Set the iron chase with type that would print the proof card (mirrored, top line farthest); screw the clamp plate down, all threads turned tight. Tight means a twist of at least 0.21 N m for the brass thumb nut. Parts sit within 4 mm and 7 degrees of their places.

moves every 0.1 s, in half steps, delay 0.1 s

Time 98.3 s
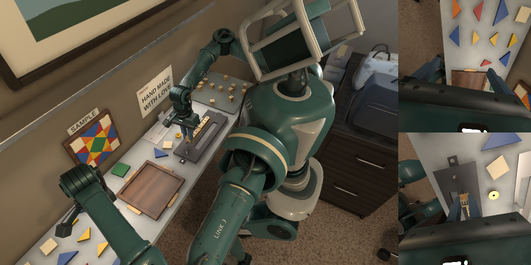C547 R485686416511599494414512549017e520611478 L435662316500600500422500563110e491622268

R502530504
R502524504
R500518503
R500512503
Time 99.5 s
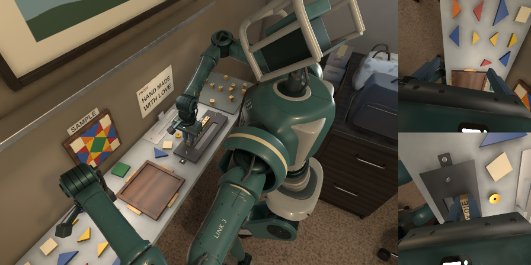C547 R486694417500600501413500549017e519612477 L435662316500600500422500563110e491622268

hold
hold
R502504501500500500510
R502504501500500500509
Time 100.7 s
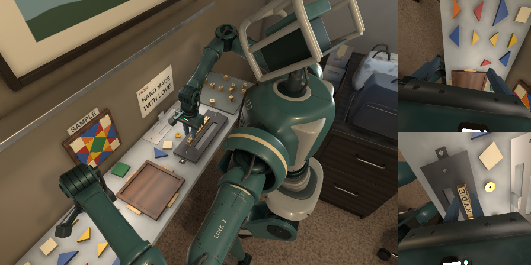C547 R488687423500600501418500558026e523608481 L435662316500600500422500563110e491622268

R543496616500548500500e586484578
R545500620500550500500e594492575
R545502620500550500500e600498567
R545502617500550500500
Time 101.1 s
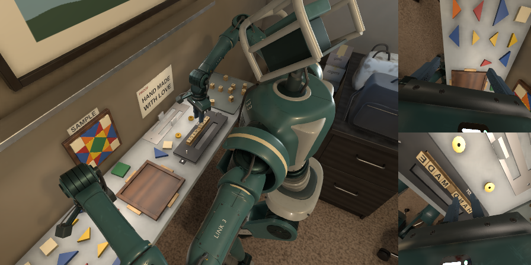C547 R499686450500600500448500586026e547605501 L435662316500600500422500563110e491622268

R546504618501550498500
R545506620501550498500
R542510612500546500500
R534512592500538500500e578510519
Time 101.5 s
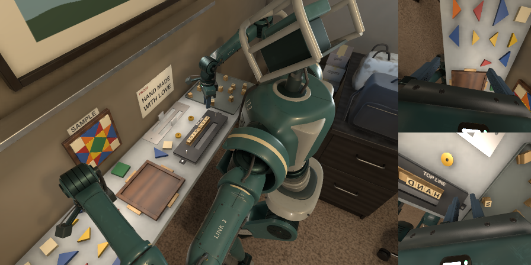C547 R508687475500600500482500598026e570608511 L435662316500600500422500563110e491622268

R527512567501528498500
R515510541501518498500
R509508521501510498500
R502504510502504501500
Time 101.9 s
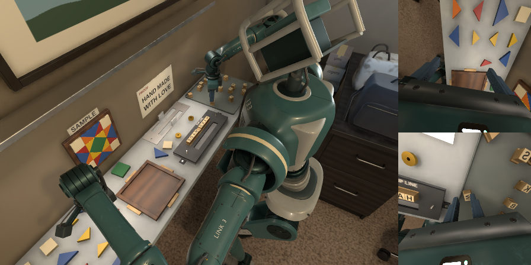C547 R512689485500600500497500600026e577609512 L435662316500600500422500563110e491622268

hold
R500500500500500500500
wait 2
R502510501500498500500
R503522503
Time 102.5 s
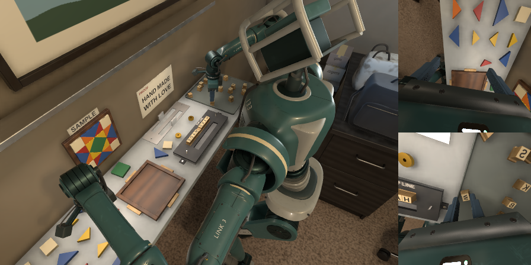C547 R512689485500600500498500600026e578610512 L435662316500600500422500563110e491622268

R503530503500498500500
R502528501
R500522500
R500512500500500500483
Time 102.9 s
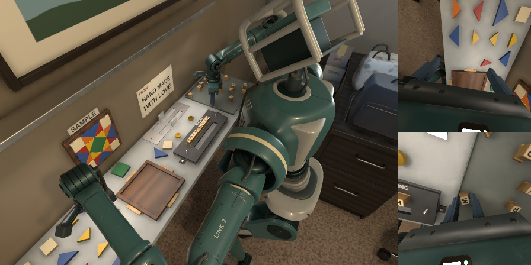C547 R513695486500600500497500600026e577612512 L435662316500600500422500563110e491622268

R500506500
hold
hold
R500498500
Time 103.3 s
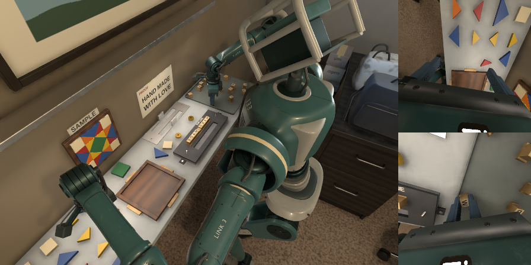C547 R513697486500600500497500600017e576612512 L435662316500600500422500563110e491622268

R500490500
R500478500
R500464500
R501454496500496500500
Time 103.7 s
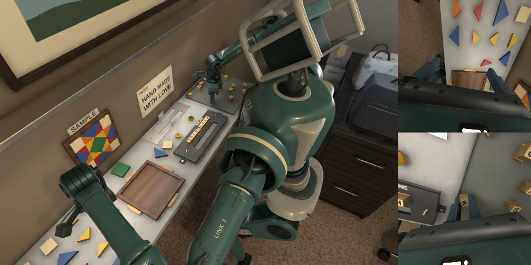C547 R513693486500600500497500600017e577612512 L435662316500600500422500563110e491622268

R504452477500478497500
R507458451497454495500e487476494
R510474424495438493500e465478491
R512492405494430492500e448488490
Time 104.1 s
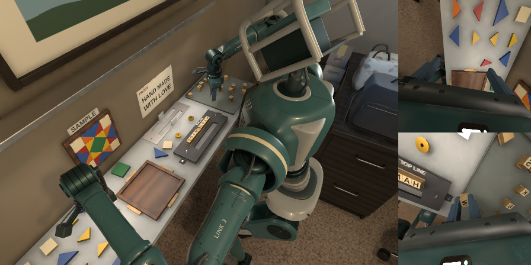C547 R514684479502600499474501597017e577608512 L435662316500600500422500563110e491622268

R510506396492426494500e435492487
R507510396490428494500e426496482
R499506402490434494500e423494476
R492504414490442497500
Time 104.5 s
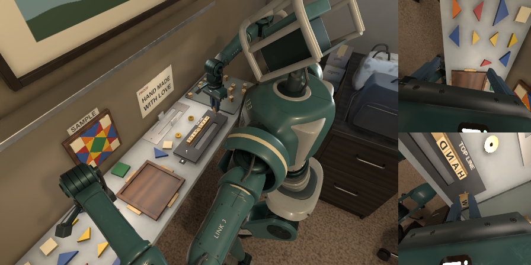C547 R516685457509600496429509570017e564606509 L435662316500600500422500563110e491622268

R490502441493460499500
R492500467496480499500
R496502486
R498502496500498500500
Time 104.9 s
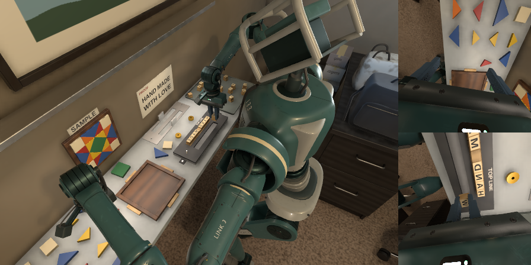C547 R514685446511599495414512549017e552605504 L435662316500600500422500563110e491623268

hold
hold
hold
R500514500
R502526501
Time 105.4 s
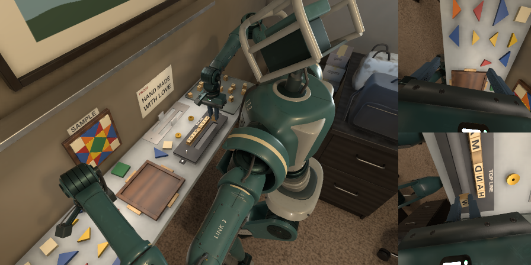C547 R514685446511599495414512549017e552606504 L435662316500600500422500563110e491623268

R502530501
R500526500499500502500
R500518500
R499512502
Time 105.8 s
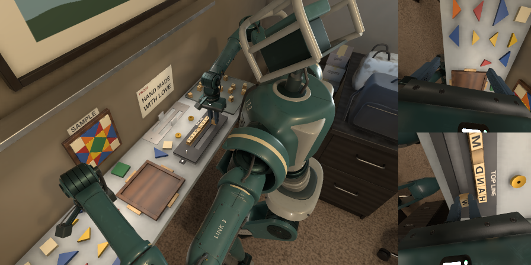C547 R514692446511599494413512549017e550609504 L435662316500600500422500563110e491623268

R497506503
R496504502
R497504503503500505500
R499508504508500512500
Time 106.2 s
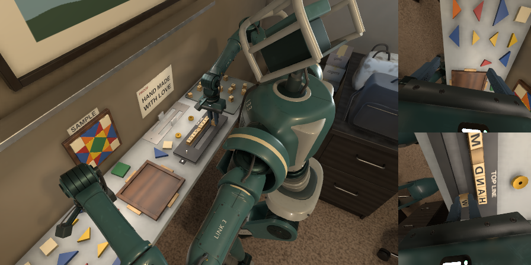C547 R514693446511599494414512549017e550610504 L435662316500600500422500563110e491623268

R502510507508500515500
R503508505508500515500
hold
R500502503502500504500
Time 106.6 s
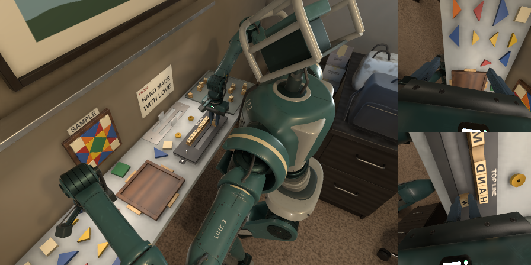C547 R515694446501600500413501549017e551610505 L435662316500600500422500563110e491623268

hold
hold
R500502503501500498512
hold
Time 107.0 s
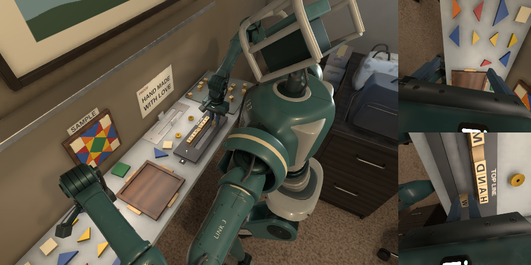C547 R515694447500600499413500549017e552610505 L435662316500600500422500563110e491623268

hold
hold
R500496500
R500480500
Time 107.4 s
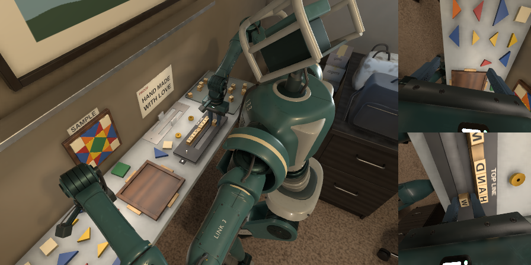C547 R515694447501600500413501549029e551610505 L435662316500600500422500563110e491623268

R499462504500500503500
R494458529498502506500e544476514
R485466561495504512500
R479480592494504516500
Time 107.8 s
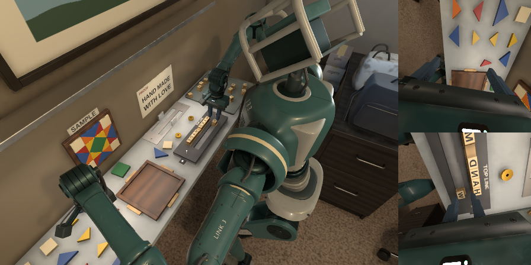C547 R513687451497600499413498550029e556606506 L435662316500600500422500563110e491622268

R474490617492506519500
R471496630490506521500
R472500634490506521500
R471500636492506522500e576526504
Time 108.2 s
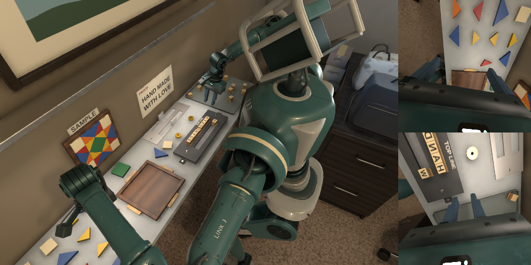C547 R507685480481598492417488555029e584612513 L435662316500600500422500563110e491622268

R471500636492506522500e555518500
R468502636489506522500
R471504633489506522500
R475508613492506519500
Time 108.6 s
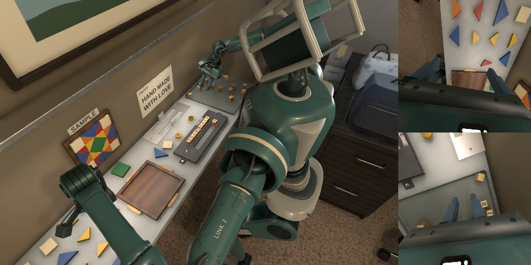C547 R501686505467593486422481559029e592615513 L435662316500600500422500563110e491622268

R481510587495504515500
R485508555497502510500
R493506530
R497504513500500503500
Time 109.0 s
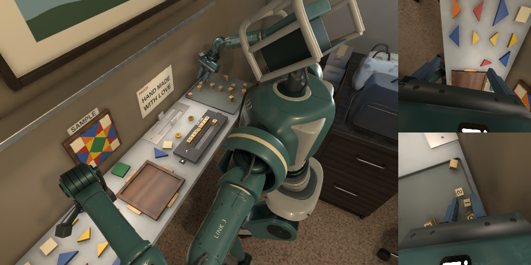C547 R498688522458589483425476562029e591619513 L435662316500600500422500563110e491622268

R497502503
hold
hold
R500500500
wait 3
R502504501505502494500
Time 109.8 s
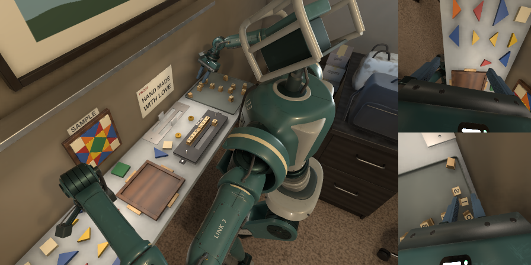C547 R498688523457589483426476562029e591619513 L435662316500600500422500563110e491622268

R502510504511504491500
R499510504515504489500
R500510506513504490500
R500514503508502494500
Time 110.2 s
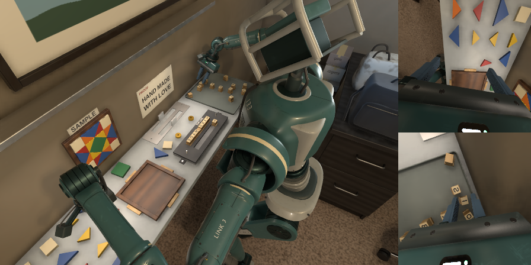C547 R498690524463592491425476562029e588618513 L435662316500600500422500563110e491622268

R502520501
R500520500
R500518500e492500501
R500514500e492498501
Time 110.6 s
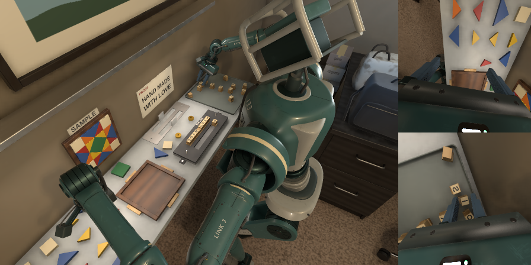C547 R498693524464593494425476562029e587618513 L435662316500600500422500563110e491622268

R500510500500500500480
R500506500
hold
hold
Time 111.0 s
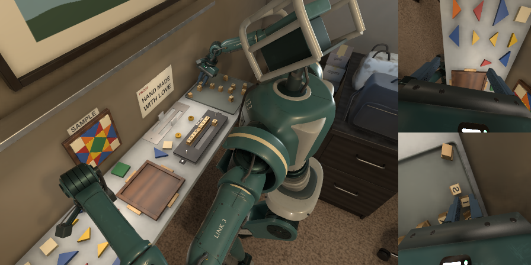C547 R498695524464593493425476562017e586618513 L435662316500600500422500563110e491622268

R500500500
R500490500
R500478500
R500462500
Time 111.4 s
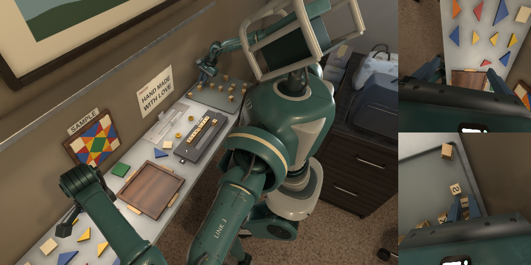C547 R498694524465593493425476562017e587618513 L435662316500600500422500563110e491622268

R501452496
R507452477498498496500
R512456452497496492500
R518472418493496489500
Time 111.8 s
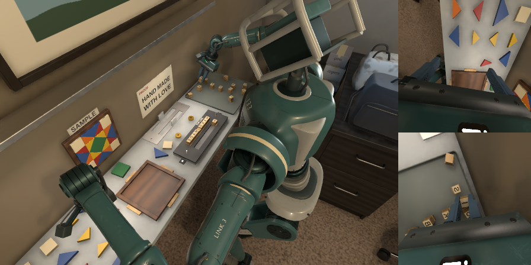C547 R499685521466594492424478561017e589615513 L435662316500600500422500563110e491622268

R524488392492494488500
R526500380490492487500e498488499
R527504379490492487500e486486498
R526506377490492487500
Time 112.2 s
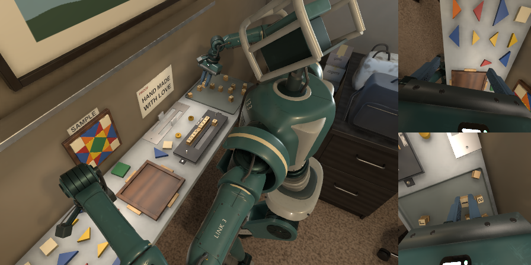C547 R504682498475596486420488559017e590613513 L435662316500600500422500563110e491622268

R526506377490492487500
R526508377490492487500
R526508377490492487500
R521504376490492487500e439482495
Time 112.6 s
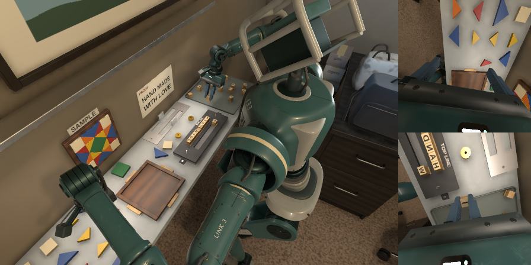C547 R508683475484597480417498555017e585612513 L435662316500600500422500563110e491622268

R517504378489494488500e425482489
R507504393491494489500e422486486
R499502412491494492500
R494500439494496495500
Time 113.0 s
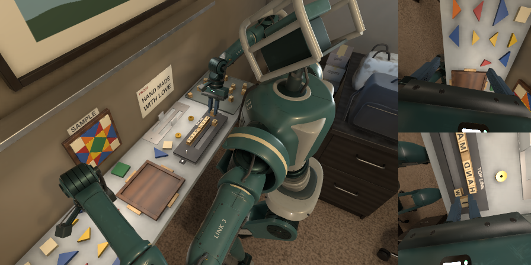C547 R512684450494596473414509551017e570608511 L435662316500600500422500563110e491622268

R493500465
R495500485
R498500496
hold
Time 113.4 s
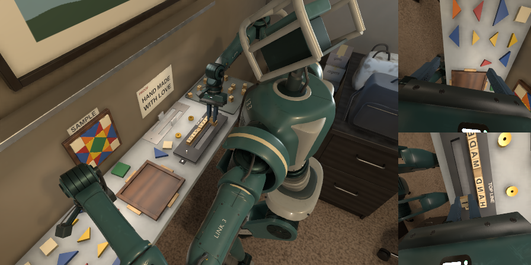C547 R511684441497595470414512549017e561608508 L435662316500600500422500563110e491622268

R500500500
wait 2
R500516500
R502530501
R502532501
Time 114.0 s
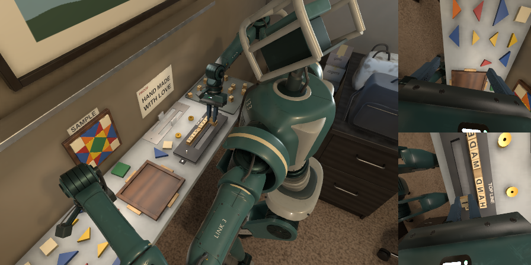C547 R511686440497595470414512549017e561609509 L435662316500600500422500563110e491622268

R502524501
R500518500
R499512502
R497506503
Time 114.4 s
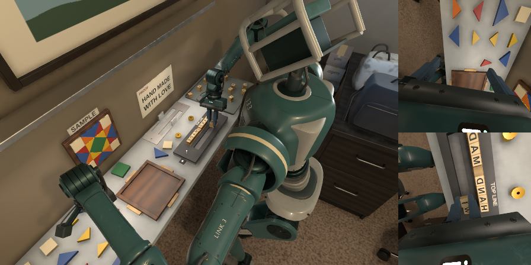C547 R511691441497595470414512549017e560612509 L435662316500600500422500563110e491622268

R496504505
R499504504503500505500
R500508506507500511500
R503512505510500513500e506492502
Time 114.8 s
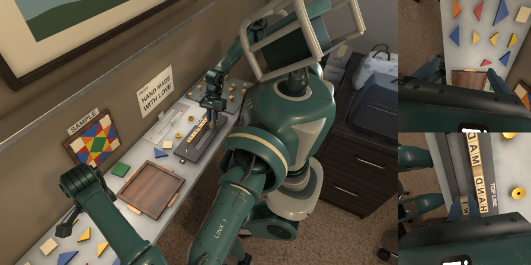C547 R511692441495596471413510549017e560612509 L435662316500600500422500563110e491622268

R503514505510500513500e503494500
R500506503505500510500e503494500
hold
hold
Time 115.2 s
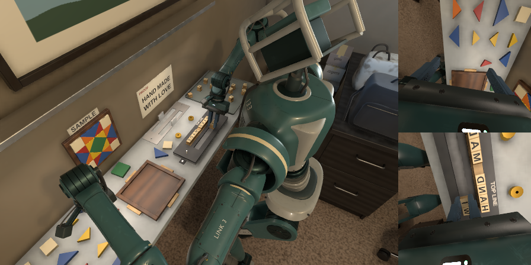C547 R512694441487596475413501549017e561611509 L435662316500600500422500563110e491622268

hold
R500500503503500500510
R500500503503500500509
hold
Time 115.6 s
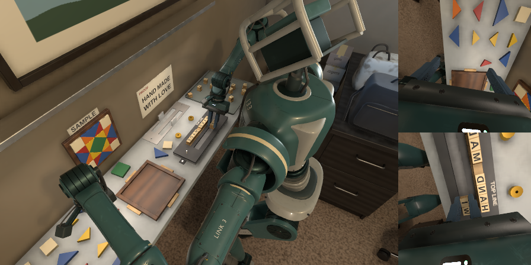C547 R512694441487596476413501549023e561611509 L435662316500600500422500563110e491622268

R500500500
R500496500
R500480500
R503462503498504499500
